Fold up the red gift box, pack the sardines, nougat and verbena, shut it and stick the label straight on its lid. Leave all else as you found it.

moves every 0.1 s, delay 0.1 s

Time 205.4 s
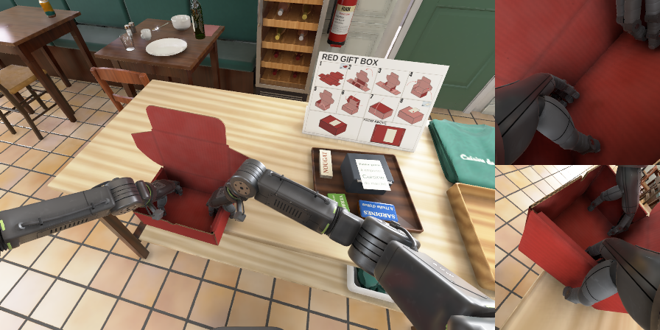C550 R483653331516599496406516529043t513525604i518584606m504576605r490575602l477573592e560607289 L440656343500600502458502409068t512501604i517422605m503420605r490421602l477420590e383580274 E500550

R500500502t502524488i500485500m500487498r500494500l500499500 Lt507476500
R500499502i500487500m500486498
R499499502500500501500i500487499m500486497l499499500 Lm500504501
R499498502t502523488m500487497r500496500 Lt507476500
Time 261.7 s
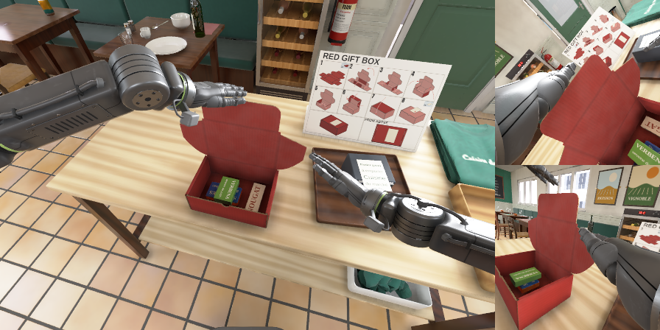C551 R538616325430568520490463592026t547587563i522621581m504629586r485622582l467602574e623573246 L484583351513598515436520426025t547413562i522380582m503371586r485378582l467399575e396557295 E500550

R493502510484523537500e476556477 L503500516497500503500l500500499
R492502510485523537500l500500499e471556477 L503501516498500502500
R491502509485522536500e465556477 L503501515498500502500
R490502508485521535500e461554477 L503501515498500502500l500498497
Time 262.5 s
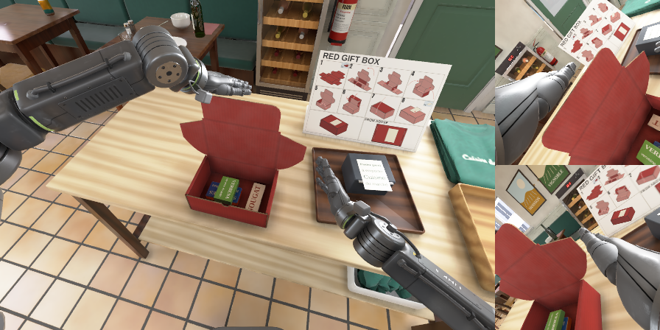C551 R533615333412513545547510588025t547587563i523621581m504629586r485622582l467600575e604606232 L486585361507599508435511425025t547413562i522380582m503371586r485378582l467400576e404555301 E500550

R498499500499502503500
hold
R499499499l500500499 L500500499
hold
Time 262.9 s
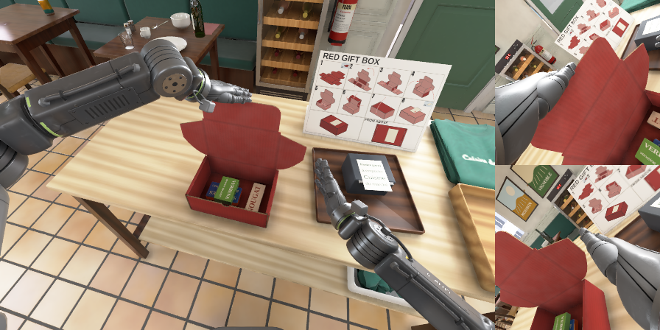C551 R532615333413508549550515585025t547587563i523621581m504629586r485622582l467603572e602608231 L486590362507599508435510425025t547413562i522380582m503371586r485378582l467399574e405557301 E500550

Ll500498497
Rl499500500
Rl499500500
R499499499 L498499499
Rl500501499
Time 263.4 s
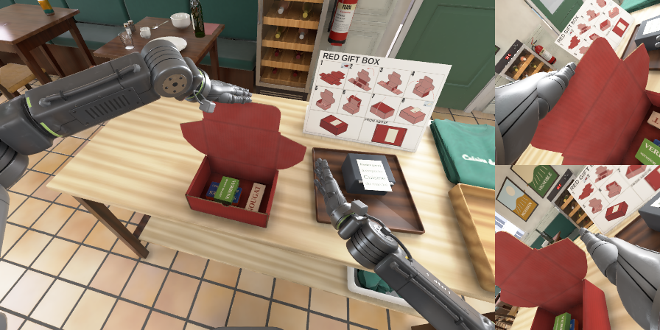C551 R532615333413508549550515585025t547587563i523621581m504629586r485622582l466602574e601608231 L486590362507599508435511425025t547413562i522380582m503371586r485378582l467399574e405557301 E500550

Rl500502498
Rl500501499
hold
Rl500500499
L500499498
L498500490502500499500
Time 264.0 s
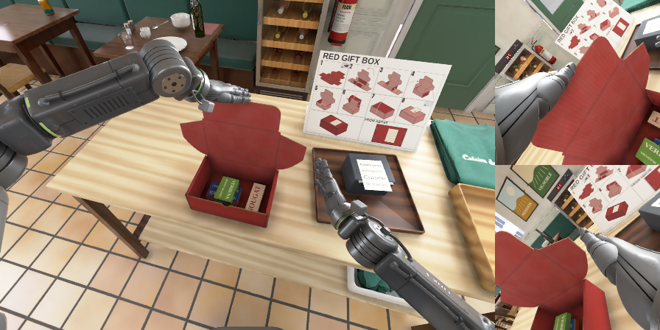C551 R532615333413508549550515586025t547587563i523621581m504629586r485622582l466603572e601608231 L486590362507599508435511425025t547413562i522380582m503371586r485378582l467398574e404557301 E500550

Rl500500499 L495502479504500497500
Rl501500500 L492504470506500495500
Rl500500499 L491506466508500493500
Rl499502497 L493508469510500491500i500502502
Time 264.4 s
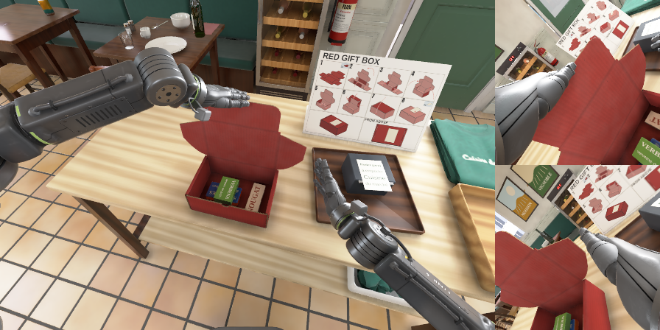C551 R532615333413508549549515586025t547587563i523621581m504629586r485622582l467601575e601608231 L485590358509599512435515425025t547413562i522380582m503371586r485378582l467398574e400558298 E500550

L495511475513500489500l500501500
Rl499503496 L497515480515500487500i501499499
L498518483517500486500
L498523483517501485500i501498496l499497496
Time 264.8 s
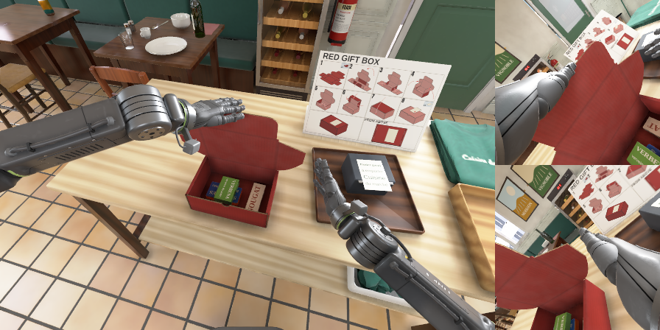C551 R532615334413508549549515586025t547587563i523621581m504629586r485622582l467601575e601608232 L483593350520595525439532428024t547413562i522381584m503371586r485378582l467400575e392565290 E500550

L498526481516501486500i501499498
L498532479514501488500i500502500
L498537481510500491500i500502501l499498497
L498542486505500494500i500502500m500503503
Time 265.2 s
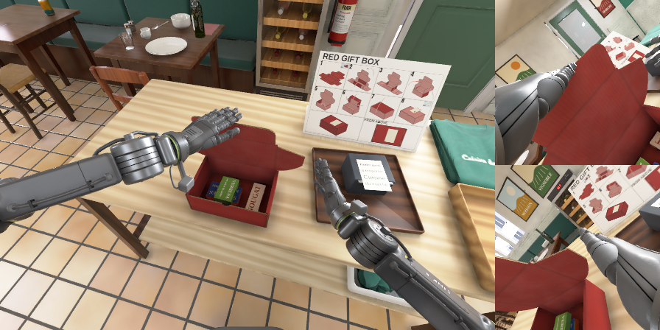C550 R532615334413508549549515586025t547587563i523621581m504629586r485622582l467601574e602609232 L483599345535584542445555437026t547413562i523378580m503371586r485378582l467397572e387577280 E500550

L498546492500500497500i500499498m500503503l500503502
L498545497497500500500i500499500m500500499l500503502e504518489
L498543498496500502500m500498498l500503502
L499538503495500503500m500498498l499500498
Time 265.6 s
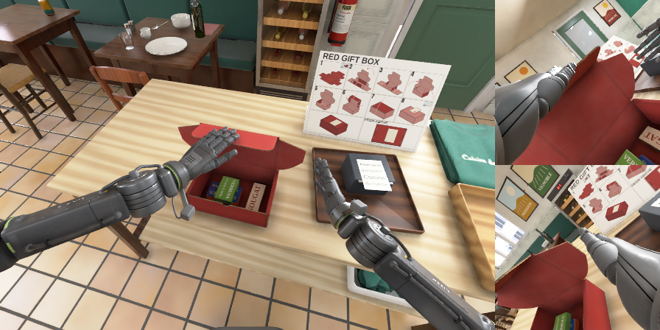C551 R532615334413508549550515586025t547587563i523621581m504629586r485622582l467601574e602608232 L482612341539579547448561440024t547413562i523379580m503373588r485378582l467397572e387587271 E500550

L501534509l498499497
L503529517496500502500m500501501r500499499l498500497
L505526521m500502502l499499497
L504519518
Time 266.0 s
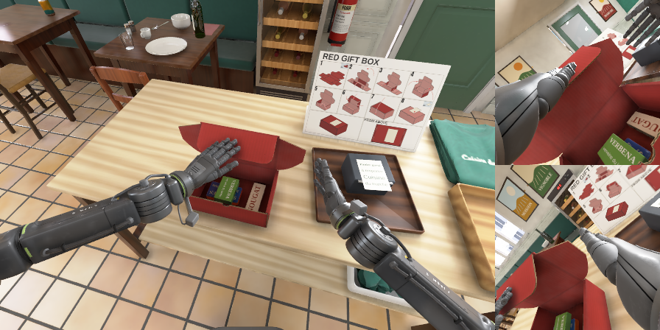C550 R532615334413508549550515586025t547587563i523621581m504629586r485622582l467602574e602609232 L483622343537582544446558438027t547413562i523379581m504368582r485375578l466397572e389591272 E500550

Lm500504505r500504504l501500500
L501505505m500504505r500504504l501500501
Lm500505505r499504504
Rl500500499 Lr499504504l500500501
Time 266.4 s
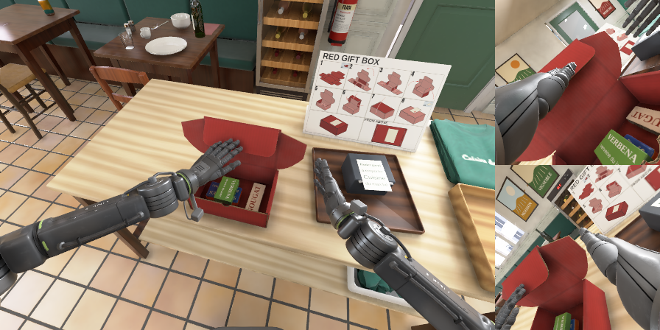C551 R532615334413508549550515585025t547587563i523621581m504629586r485622582l466602573e601609232 L484627347537582543446557438026t547413562i523380581m504369583r486376578l466397570e392592274 E500550

Lm499505505r499506506
L500502502r500506507
Rl501500500 L501504505m499502503r500506506
Rl500503497 L501504507m499502503
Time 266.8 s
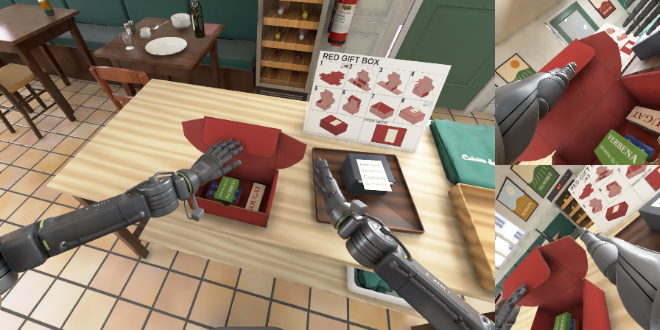C550 R532615334413508549550515586025t547587563i523621581m504629586r485622582l467600575e601609232 L484627347537582543446557438025t547413562i523380581m504372586r485379581l467397571e392592274 E500550

L501504506m499502503r499504505
Lr499503504
hold
Lr499501502
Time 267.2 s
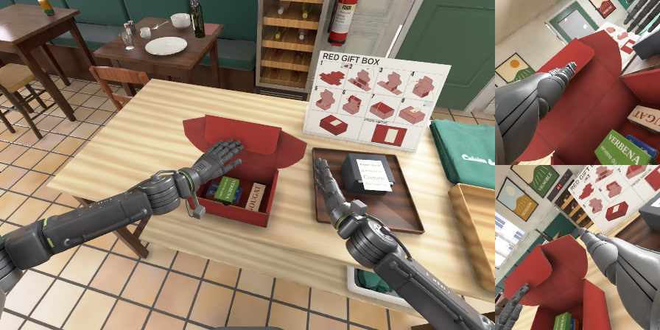C550 R532615334413508549550515586025t547587563i523621581m504629586r485622582l467603572e601609232 L484628349537582543446557438025t547413562i523380581m503372587r485380584l467397571e393593275 E500550

Rl500500499 Lr499501501
L500501500
L497495489r499501501
Rl500499500 L493488472m500501501
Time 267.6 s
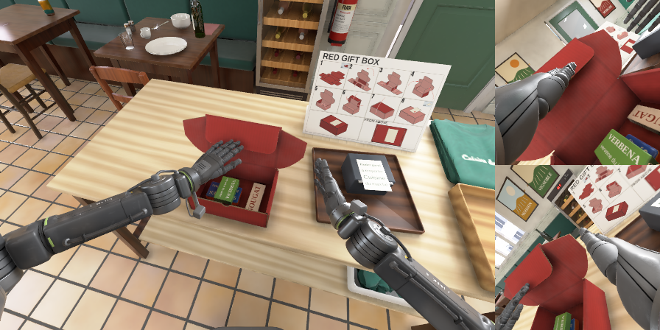C550 R532615334413508549550515586025t547587563i523621581m504629586r485622582l467602573e602609232 L484628349537583543446556437024t547413562i523380581m503373588r485380585l467397571e393593275 E500550

L488486456m500499498
L486488446m500500499r499499499
Rl499503496 L482493450496500496500m500498497r500499498
Rl499503496 L479496462492499491500r500499498
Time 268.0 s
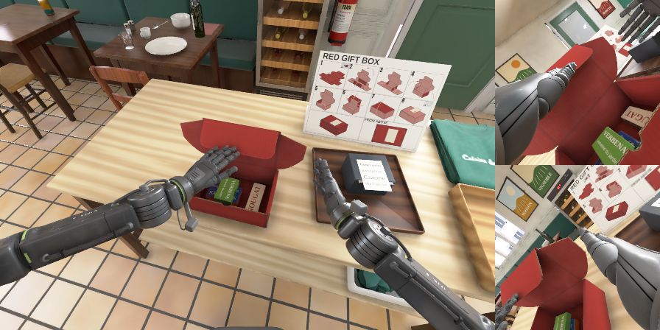C551 R532615334413508549549515586025t547587563i523621581m504629586r485622582l467600576e601608232 L481624338536583543446556437024t547413562i523380581m503373588r485380585l467397571e387591268 E500550

L474497484485498484500r500498496
L471496506478496477500r500497497
L468494522473495472500
L467492529471495469500r500498497
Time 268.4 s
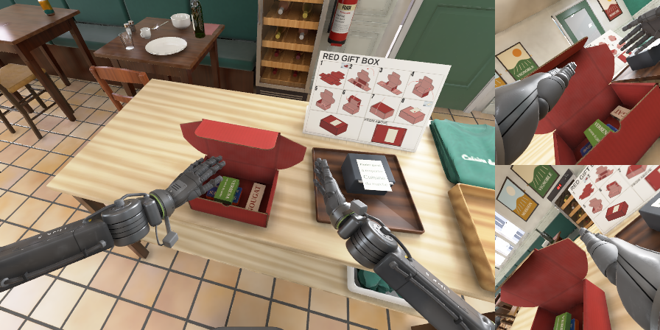C550 R532615334413508549549515586025t547587563i523621581m504629586r485622582l467601575e602608232 L474623330547582532455554429025t547413562i523380581m503372586r485380585l467397571e381586259 E500550

R500500499 L466491531471494468500r500498497
L465491531471494467500r500499498
L465491532471493468500r501500500e498466523
L464492532471493468500e502473523
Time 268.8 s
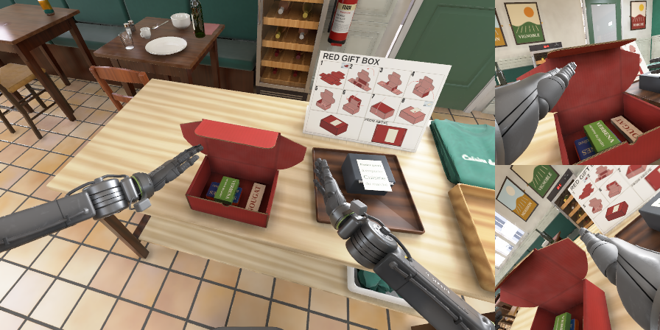C551 R532615334413508549550515585025t547587563i523621581m504629586r485622582l467601574e602609232 L464621339573568510476539411025t547413562i523380581m503372586r485378581l467397571e378575264 E500550

L465493531471494469500e506482523
L467493529471494468500e508488522
R500499501500499500500 L469493530472495469500
R500498503500498500500 L473493531473496471500
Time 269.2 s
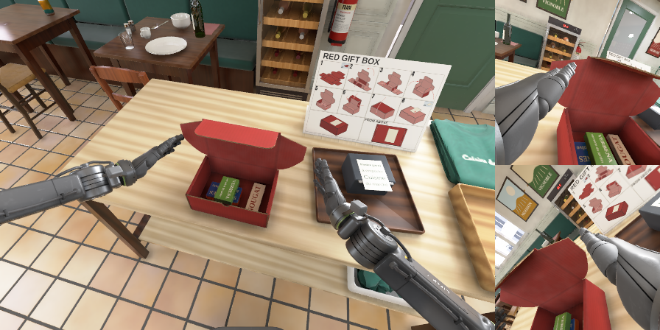C551 R532615334413508549550515585025t547587563i523621581m504629586r485622582l467601574e602609232 L454617349592539498493512401025t547413562i523380581m503372586r486378582l467397571e379568272 E500550

R500494517500491500500 L485490537478504478500
R501489534500484501500 L501486545484513486500
R504488537500484500500 L510486540491515493500
R506491526500489500500 L511490526
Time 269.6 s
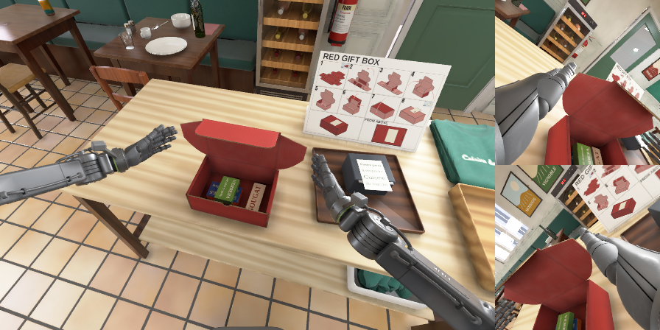C550 R531614338409508542542515589025t547587563i523621581m504629586r485622582l467602574e605605240 L448614361599511489490488401025t547413562i523380581m503372586r486378582l467397571e386567283 E500550

hold
hold
Rl500500499
hold
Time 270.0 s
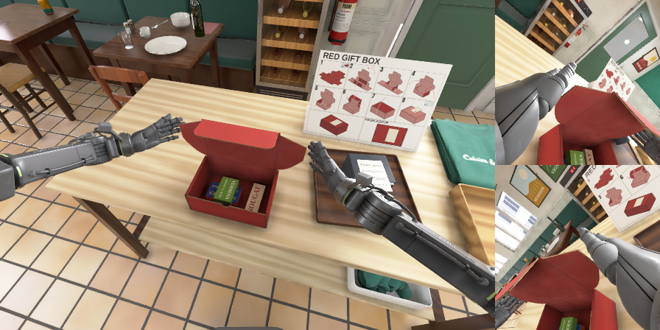C551 R532611343406508533534515593025t547587563i523621581m504629586r485622582l467602573e609598247 L450611366597508479481484403025t547413562i523380581m503372586r486378582l467397571e392567289 E500550

hold
R501500501l499502497
R501500501 L501500500
hold
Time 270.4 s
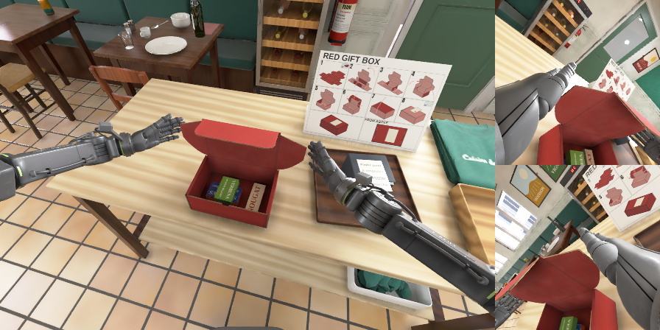C551 R532612344406508533534516593025t547587563i523621581m504629586r485622582l467600575e609598248 L450611367598508480481484403025t547413562i523380581m503372586r486378582l467397571e393567290 E500550

hold
Rl500502497
hold
hold
R490499502500498500500 L510500497500502500500
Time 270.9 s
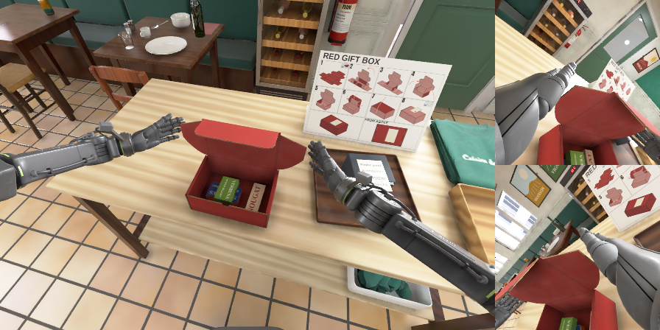C551 R532612344406508533534515593025t547587563i523621581m504629586r485622582l467601574e609598248 L450611367598508480481484403025t547413562i523380581m503372586r486378582l467397571e393567290 E500550

R481500504500497500500 L518500494500503500500
R478500498500497500500 L518500487
R481501490 L512500480
R480501483500504500500 L508500475501496500500
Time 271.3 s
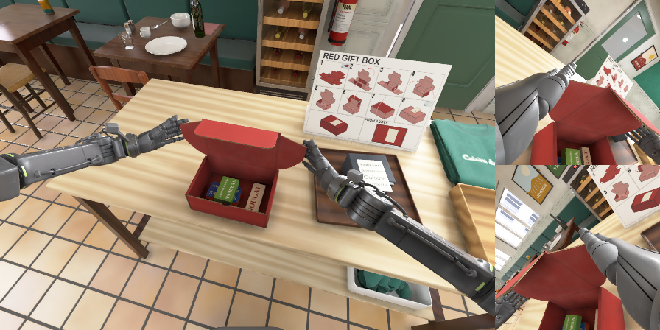C551 R527612345405508530531516594025t547587563i523621581m504629586r485622582l467601574e608599251 L455612365597508477479484404025t547413562i523380581m503372586r486378582l467397571e393567290 E500550

R479500481500508500500e481524485 L509500473501492500500
R484500486500508500500 L508500479r499500500
R490499492m500501499
Rr500498502l500502497 Lr500502502
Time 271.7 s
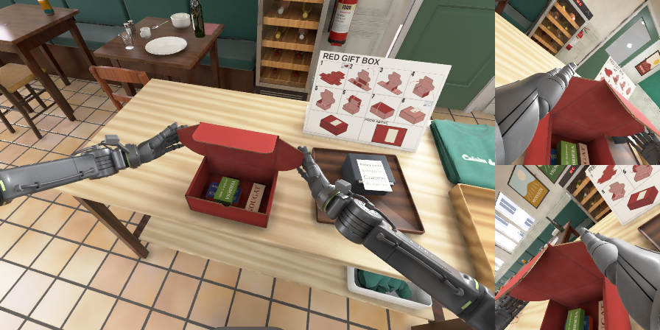C551 R522612340408509538539515591026t547587563i523621581m503630585r485623580l467602573e603606247 L457612358598509485487485402025t547413562i523379581m503372586r485376579l466397571e387567283 E500550

Ri500499501m500499501 Lr500503503
Rr500497503 L504499498500501499500r500503504
Lr500502503
Rl500501497 L503499498i500502502r500502503
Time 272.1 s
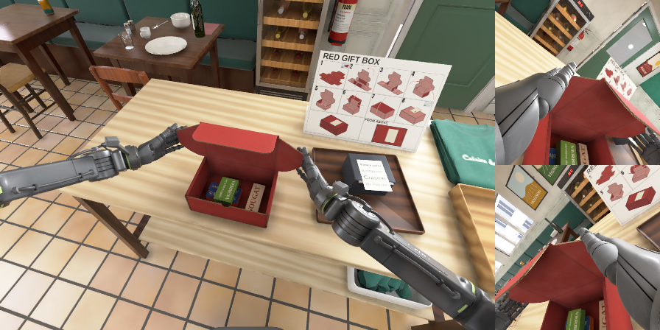C551 R521612340408509538539516591026t547587563i523621581m503629585r485622581l467602573e602607246 L457612357599509486487485402025t547413562i523379580m503372586r485377580l466397571e386567283 E500550

Rr501498503l500501497 Lr500503504
R497499499501500500500m500499501l500501496 L504499498500501499500
R489499497501504500500i500499501 L510499492500496499500i500501501
R480498495500509500500l500501497 L517498485500491499500i500501501r500503504
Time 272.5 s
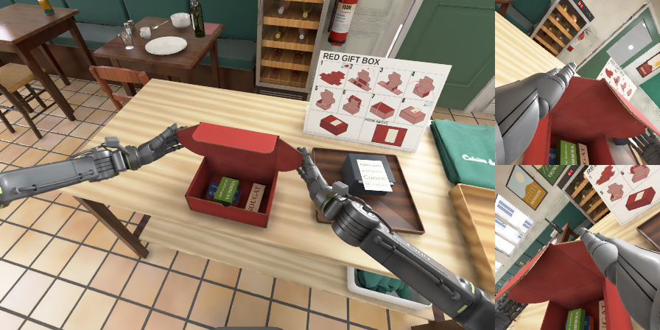C551 R521612340408509539540515590025t547587563i523621581m503629586r485623581l466603572e602607246 L457612357599509486488485402025t547413562i522380582m503372586r485376579l466397571e386567282 E500550

R474497492500508501500l500500501 L521498480i500500501l501501501
R474498493l500501500 L521498481499497500500r501504504
R481498503499500501500i499499501r500498502l500500502 L520498493r501504504
R488498515l500499501 L520498507498501500500i500501500
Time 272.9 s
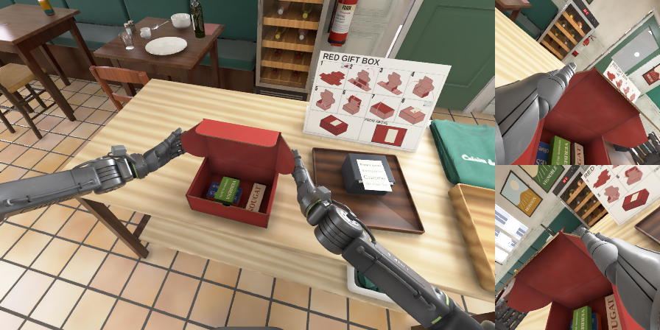C550 R514612339412509546547515587025t547587563i523620582m503628586r486621583l466604570e594614245 L462612353599509494496485401025t547413562i522379582m503372586r485380583l467397572e383569278 E500550

R494498525498500500500 L520497518498500501500i500501500r500499499
R495498527498501500500i500499501r499500500l500499501 L520497521498499501500i500499499r500498498
R491497524498504500500r499501499l500500501e485503524 L522497517499496501500i500499499
R486498520498508500500t501500500e475509518 L524497511499492500500r500499498l499500500
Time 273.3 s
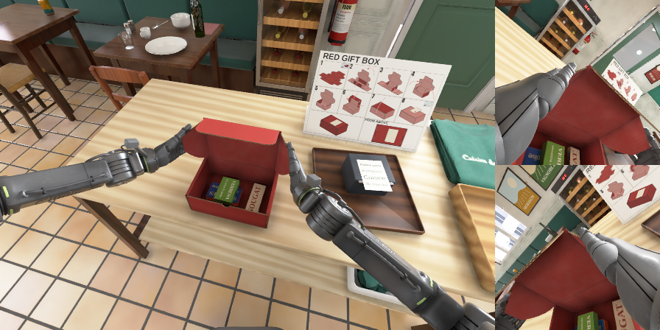C551 R512611346412509547547517586024t547587562i522619583m503628586r485620584l466603571e590615251 L468611357599509494496482402025t547413562i522379581m503372586r485379583l467397572e386570282 E500550

R482499515499511500500t499501500r500502498 L525498504499489500500r500499499
R479499512500513500500t499500501i501502499 L526499499499487500500t501500500
R479500508500513500500t496501501 L526500496500488500500
R480501506500512501500t497501501 L521500495500488500500t499500501l500501501
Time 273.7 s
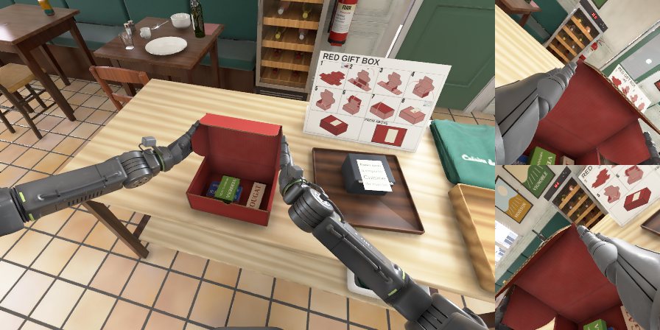C551 R506611352420510558559518579027t550586562i522623579m503629585r485623580l466605570e578620255 L477611360599511508510482402027t548413562i522377578m503371585r485376579l466395569e390582279 E500550

R485501503500508501500t495501501l501499501 L515500495500492499500m500501501
R489500502t494502501i500496505r501497504 Lt498500500i500503504m501501502l500502503
Ri500495506r500496505l500498503 Li500505507m501501502l501503505
Rt491503500m500497504r500495506l500497503 Lt499499500i500506507r500504505l501504505
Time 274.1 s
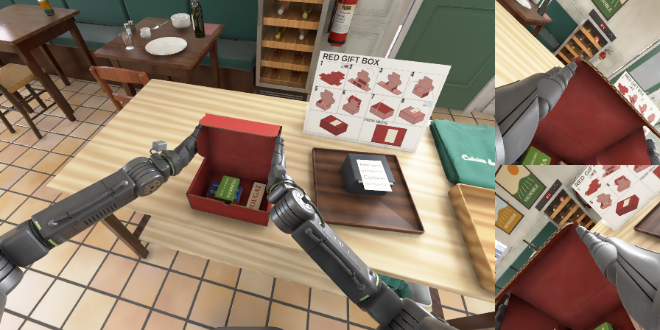C550 R504611353425511566567517573030t550585563i522624576m504631583r485625578l466605569e570623255 L479611360598511517519482403028t547413563i522376576m503369583r485375577l466394568e393594273 E500550

Rt493503500i501494507 Li501505506m500503504r500505506l501505506
Rm500496505r501494507l501497502 L506500497t497498500i500506507m500504505l501505506
Rr501493507l501496504 Lt499499500i500506507m500504505r499506507l501505505
Rt493503500m501496505r501494507l501497503 Li500506507r499507507l500501501
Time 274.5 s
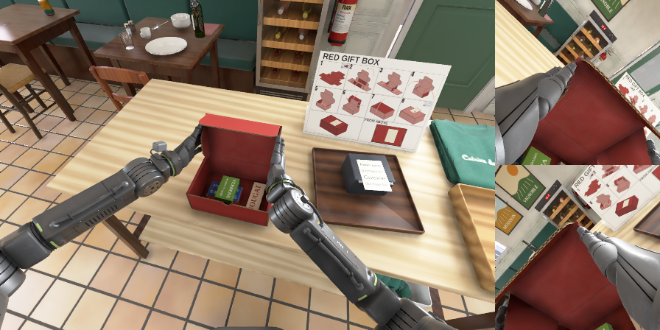C551 R504611353426511566567517572029t549586563i522624577m503631583r485625578l466605569e569623254 L478611360598511518519482404027t546412562i523377577m504370584r486376579l467398573e393595272 E500550

Rt492503500i501494507m501495505r501493507l501497503 Lt501500500i500506507r499507508
Ri501493508m501495506r501495506l501496504 Lt501501500i500507507r499507508l499500499
R494502495501495502500t491503500i502493508r501494507 L506501493501504498500i500507508r499507507l499500498
R494505488503493502500i502493508m501495506r501493508l501496505 L504504486503506497500r499508508l499500498
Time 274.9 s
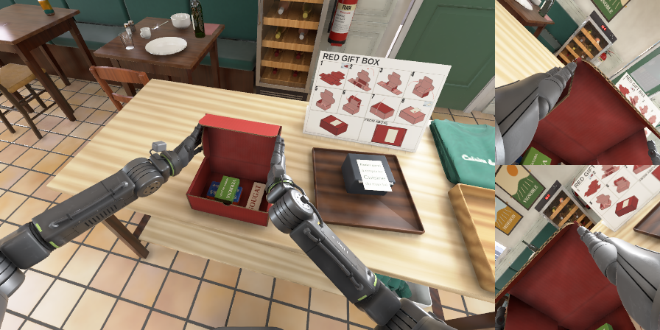C551 R504611353426511566567517572028t549586562i522623577m503630584r485624578l466604569e569623254 L478611360598511518520482404027t548413562i523378579m504370585r485377580l467399574e393595272 E500550

R494507481505490501500i502492509l501496505 L502507479505509497500t498499500m500503503l500500498
R494509477506488501500t491503500m500494506r501493508e518499485 L500509475506511497500t499499500i499507508l500500497
R495511476506486499500t490503500i500491509m500494506r500493509l501496505e524496488 L499510475506514499500i499508509l500499497
R496512477505484497500i500491510m499494506r499492509l501495505e529492493 L498511476506516501500i498509509m499503504l499499497e485463516
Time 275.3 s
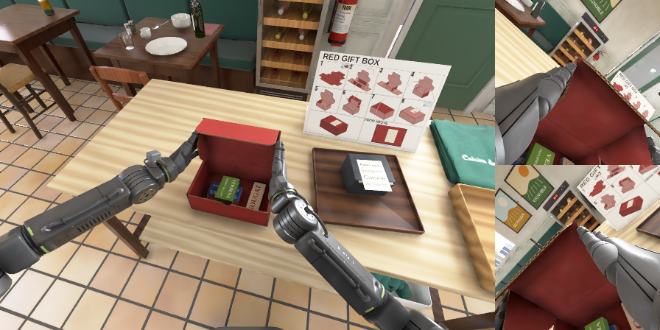C550 R504612348422509562563511577027t550586562i524623578m505629585r486624579l467604570e572624250 L476612356599509513514489402026t547413562i524378579m505371585r487377580l467398573e391593271 E500550

R496513479503481495500t489503500i499491509m498494506r499490511l501495505 L497512478506518503500t501500500i498510510r497508509l499500498e488459521
R497513480502479493500t490503500m497494507l500495505 L497513479506520506500i497510511m498504505r496508509l500501501
R497513481501478491500i498491510m497494507r498490510 L497513480506521508500t500500501i497509510m497505505r495509510l500501502
R497513481501477490500i497491510r497490510l499500501 L497513481506523509500r495511511l500499501
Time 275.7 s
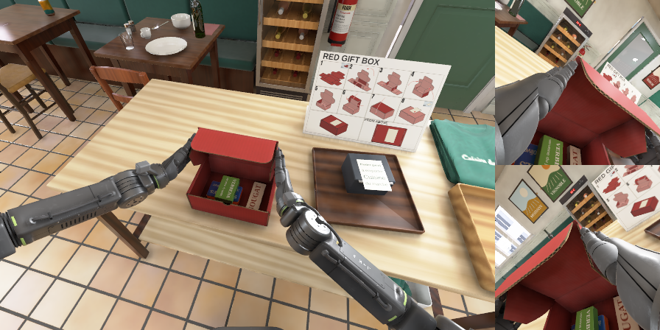C550 R504616341415514550551501586024t545588561i525621579m505629585r488623580l467599575e582621248 L472615350599513500500499400027t550413562i523378579m505369584r487376579l466398571e386583274 E500550

R496512484500480492500t493501501m497494506r497489510l500503498 L498512483504521507500t498500501i498510511m498506506l501501502
R494509489499485495500r497489510l500504497 Li499511512r495512512l500499500
Rt494501502i497489512m497493507r497489510l500503496 Lt496499501
Rt495501502r498489510 Li499513513m499505506r495513513
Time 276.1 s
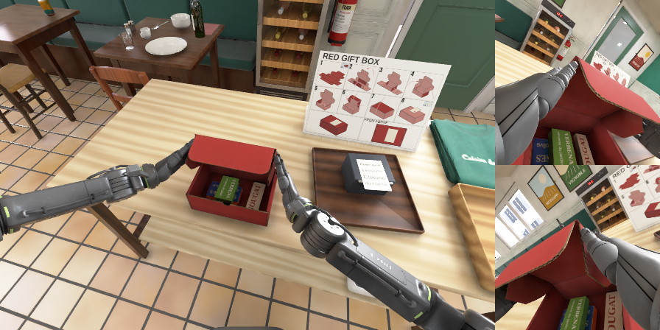C550 R506618336410522538538494592026t545588562i523623579m505629585r485622581l467602573e592614249 L469618346597522486485506401028t550414563i522377578m504370584r486376579l466396571e385575278 E500550

Ri497487513m497493507r498490510 Lr495514513
Rt494501502 L510504492497506500500t494498500i499514514r495514514l500499499
Rt495501502i497486513m496493507l500500501 Lm498506507r496515514
Ri498487513m497493508r499490510l500501500 Lt493498500i500514514
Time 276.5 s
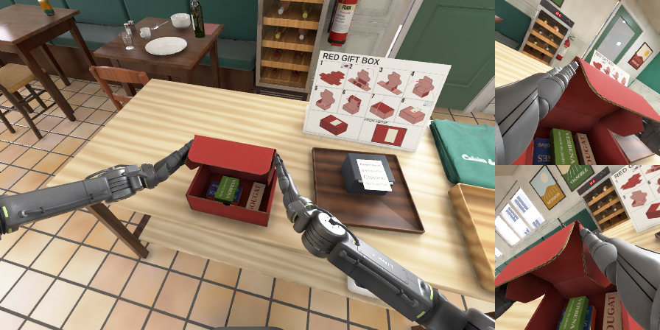C550 R506618336410522538537493593025t544588562i523622579m504629585r484621582l467603571e592614249 L469618346597522486485506401027t549414563i522378579m503370585r485377580l466396571e384575278 E500550

Rt494501501i498486513m497493508 Lm499506507
Rt499500501m497493507 Lt494498500r497515514
R489503498497495503500t498500501m497493507 L512504493496505499500i500515514r497515514
R487501500496500507500t495501501i498486513m497494507r500491509 L515502494494500496500t494497499
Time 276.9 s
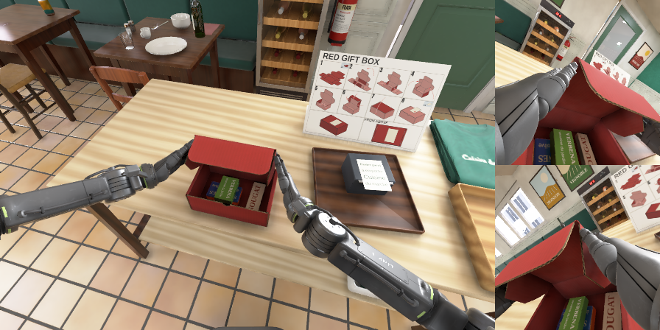C550 R506618336410522538538493592025t545588563i523621580m503628586r485621583l467604571e592614249 L468618346597523487485507401027t549414563i522378580m503371585r485377581l466396570e384575277 E500550

R485499503495505511500t495501501i497486513 L518499495491494492500t495498499i500515514r497515514
R484497505495509513500t496501500i497486513 L520497496489490490500t493497499m500506506
R484496507495511514500i497486513m498494507 L521496498488488489500t493497499i501514513
R484495508495512515500m498493507r499491508e457519491 L522496498489488489500t495497499m500505504r497514513
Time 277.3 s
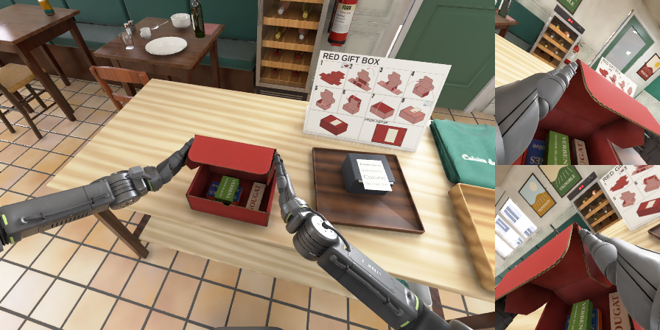C550 R504616338414514550550500586024t545587563i523619582m502629586r485621582l467604571e582621244 L471616347599514500500500400024t549414563i522381583m503373588r485378582l466396570e384581273 E500550

R484495509495513515500t497501499 L523495498489488488500t493497499r497514512
R484495509495513515500i497489510m499494505r500491508 L525494498489488488500t494498500
R485495508496511514500 L522494498490489489500m500501501r497514512l500501501
R487497506497506511500t501500500m500495505 L517496497492493492500t497500501i501509507m500500501r498515513
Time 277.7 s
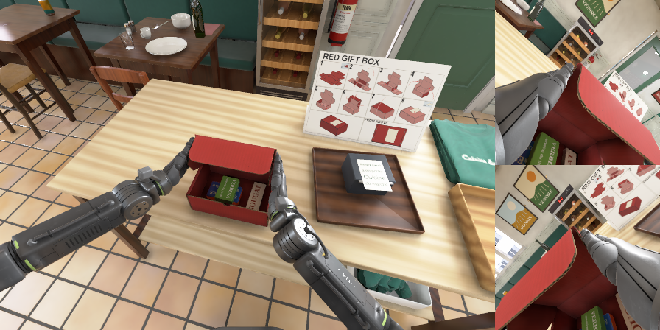C550 R503614341424505564564509576022t543588563i522617585m502628587r485621582l467604571e570626240 L474614349599505516516491402019t543411561i522383585m503375589r485378581l466395570e388594265 E500550

Rt503499500m500495505r499491509 Li500508507
R491500502t504499500m500495504 Lt502501501i500507506m500500501r497516513
Ri498494505m500495504 L512500495t504502501i499508507m500500501l500502502
Ri498495505m499495504 Lt505502501i499507506m499500500r496516514
